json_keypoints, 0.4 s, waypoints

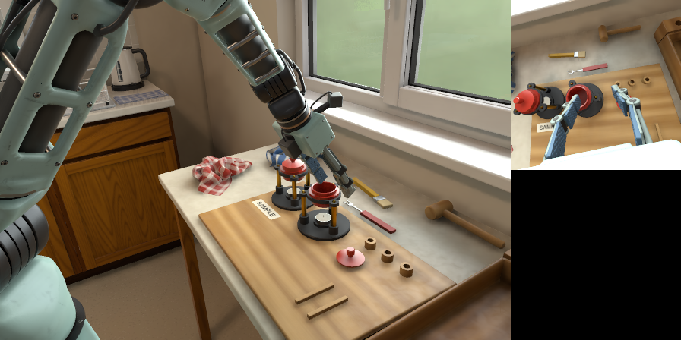R 615 -57 162, 50 -10 -86, -19 -98 0, 72. Camera 37 -474 529, 60 68 -42, 73 -68 -8
{"arm": {"points": [555.9, -45.7, 265.8, 624.0, -11.9, 162.2, 606.8, -102.4, 162.3]}}

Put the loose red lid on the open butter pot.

{"arm": {"points": [521.5, -100.5, 220.2, 593.0, -74.4, 116.7, 565.7, -162.4, 116.6]}}
